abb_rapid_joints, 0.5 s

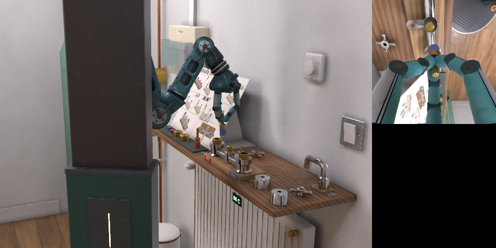R joints 59 8 139 -21 -110 -161, 209 -288 1115, 1 0 -100, 3 100 0, 2, tips 0 -7 151, 8 5 151, -10 6 152. Torso joints 843. Base. Camera -1248 -334 1458, 96 11 -24, 12 -99 0
MoveAbsJ [59.3,7.9,139.4,-21.2,-110.5,-161.4], vmax, fine, tool0;
g_MoveTo 1.8;
Set_thumb [0.0,-6.8,151.1];
Set_index [8.2,4.8,151.3];
Set_middle [-9.8,5.7,151.8];
Set_torso [843.3];
Set_base [0.0,0.0,0.0];

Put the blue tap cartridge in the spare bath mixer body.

MoveAbsJ [78.4,11.3,131.3,-20.0,-105.8,-161.0], vmax, fine, tool0;
g_MoveTo 25.3;
Set_thumb [0.0,15.2,137.1];
Set_index [-20.7,-10.2,126.4];
Set_middle [21.3,-12.4,125.8];
Set_base [0.1,0.0,0.0];
